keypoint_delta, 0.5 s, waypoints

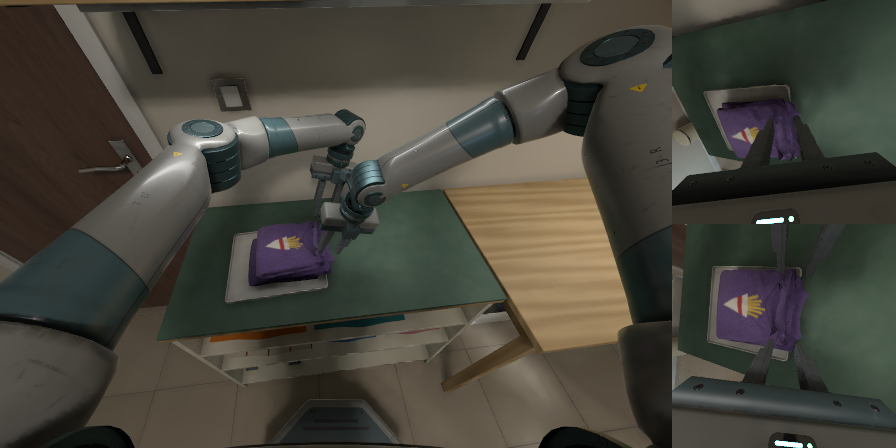R -17 546 400, -33 94 10, 94 31 16, 39. L -41 545 539, -27 94 -20, 94 30 16, 36. Base. Head 0 48. Camera 666, 0 75 67, 100 0 0

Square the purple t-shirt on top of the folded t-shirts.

R508468501509504502502499501 L508468501511502501502502499 B500500500 E500500
